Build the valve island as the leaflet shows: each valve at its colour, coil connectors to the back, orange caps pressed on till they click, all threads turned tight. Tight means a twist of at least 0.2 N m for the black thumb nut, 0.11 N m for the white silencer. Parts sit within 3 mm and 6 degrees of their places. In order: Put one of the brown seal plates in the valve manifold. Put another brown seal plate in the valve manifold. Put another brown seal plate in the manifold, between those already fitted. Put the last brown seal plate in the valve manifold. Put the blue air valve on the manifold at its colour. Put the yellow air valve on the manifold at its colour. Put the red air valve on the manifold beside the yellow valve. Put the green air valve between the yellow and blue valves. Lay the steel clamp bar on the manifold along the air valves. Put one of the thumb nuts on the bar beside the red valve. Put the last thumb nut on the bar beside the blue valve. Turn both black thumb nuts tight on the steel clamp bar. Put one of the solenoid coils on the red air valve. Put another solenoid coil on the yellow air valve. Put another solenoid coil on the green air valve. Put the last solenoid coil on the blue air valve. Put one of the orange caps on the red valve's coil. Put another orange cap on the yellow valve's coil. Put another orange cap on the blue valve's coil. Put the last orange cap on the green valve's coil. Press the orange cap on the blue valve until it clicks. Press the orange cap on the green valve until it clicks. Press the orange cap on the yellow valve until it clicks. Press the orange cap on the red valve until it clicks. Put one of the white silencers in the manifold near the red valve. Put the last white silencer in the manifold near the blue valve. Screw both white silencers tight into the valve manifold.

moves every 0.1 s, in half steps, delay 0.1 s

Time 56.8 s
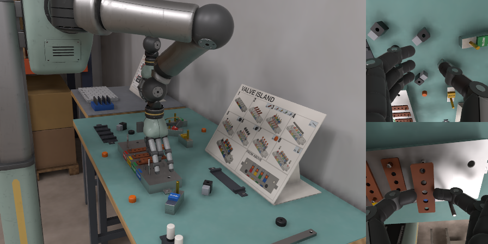C518 R477613502500600500543500410022t500477629i523591638m500516631r477590638e513504448 L465590616500600500596500527035t500527645i523474647m500475647r477474647e413488657

R498498501
hold
hold
R501512497500498500500
R502524495e494524491
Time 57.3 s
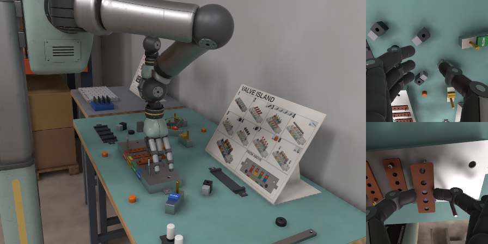C518 R477613503500600500543500410022t500477629i523591638m500516631r477590638e513504449 L465590616500600500596500527035t500527645i523474647m500475647r477474647e413488657

R502524495e493528488
R501518497e494524490
R499514498e494520496
R497514499
R497514499
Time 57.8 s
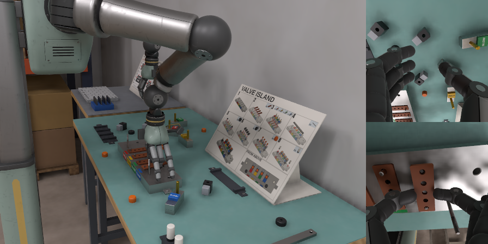C518 R477619502500600500544500410022t500477629i523591638m500516630r477590638e512510446 L465590616500600500596500527035t500527645i523474647m500475647r477474647e413488657

R499514498
hold
R499506498
hold
hold
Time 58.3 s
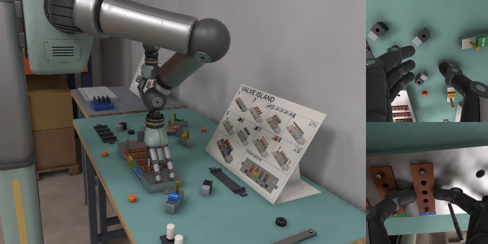C518 R477621502500600499543499410022t500477629i523592637m500516630r477592637e512512448 L465590616500600500596500527035t500527645i523474647m500475647r477474647e413488657

Rt500502499i500499501r500499501
Rt500501500i500499500m500499500r500500501
Rt500499500i500499500m500501500r500499500
Ri500499500r500500499
Rt500498500i500499501m500502500r500499500
Rt500498500m500502500r500499501
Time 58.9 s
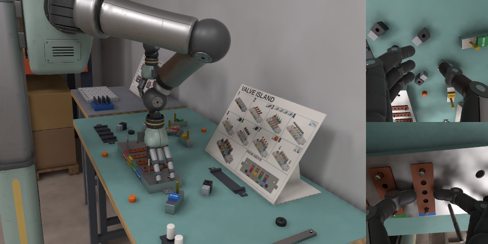C518 R477621502500600499543498410022t500476629i523592636m500516630r477593636e512512448 L465590616500600500596500527035t500527645i523474647m500475647r477474647e413488657

Rt500496500m500504500
Rt500494500i500501500m500508500r500501500
Rt500494500i500506496m500509500r500503498
Rt500497500i500507494r500506496
Rt500499500i500505496r500507495
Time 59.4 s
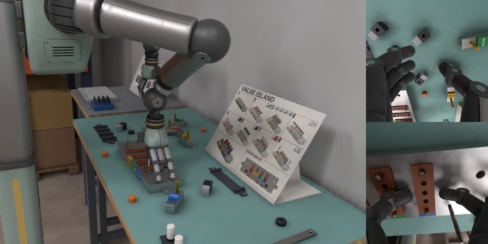C518 R478621502500600499543499410037t500470629i523597634m500525631r477596635e512512448 L465590616500600500596500527035t500527645i523474647m500475647r477474647e413488657

Rt500501500i500505496r500507494
Ri500503498r500504497
Rr500501499
R497496499
R497482499
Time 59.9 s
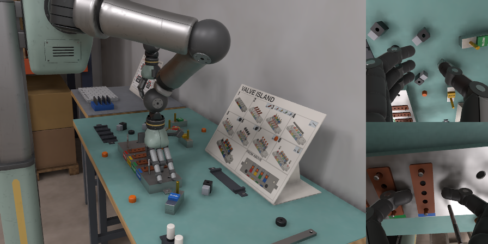C518 R477621502500600500544500410039t500471629i523602629m500527631r477603629e511512446 L465590616500600500596500527035t500527645i523474647m500475647r477474647e413488657

R500468496499504498500
R508460477499524498500
R515458457500548500500
R522464442500562500500
R523472439500564500500
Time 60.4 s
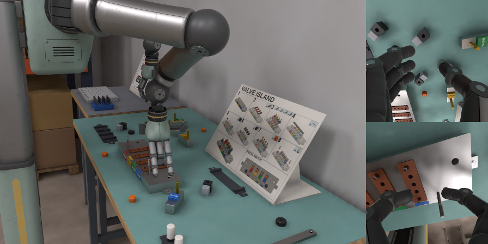C518 R480612496500600500520500402039t500471629i523603629m500527631r477603629e509507438 L465590616500600500596500527035t500527645i523474647m500475647r477474647e413488657

R520480449500552500500e465478434
R512486465500536500500
R505492485500518500500
hold
hold
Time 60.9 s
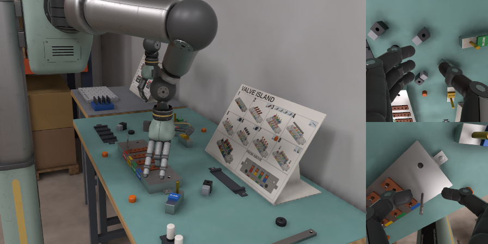C518 R484608486500600500484500401039t500471629i523603629m500527631r477603629e501502422 L465590616500600500596500527035t500527645i523474647m500475647r477474647e413488657

hold
hold
Rt500495506i500496503m500506506r500496503
Rt500482514i500487509m500520514r500487509
Rt500468517i500479514m500535516r500479514
Rt500461510i500477513m500538509r500477513
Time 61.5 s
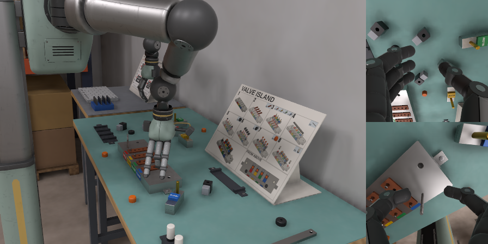C518 R484608486500600500485500401053t500465635i523597633m500535638r477598633e501502422 L465590616500600500596500527035t500527645i523474647m500475647r477474647e413488657

Rm500525502r500483509
Rt500483498m500512499
hold
Rm500501500
R499498496t500501500i500497501m500498500r500498501
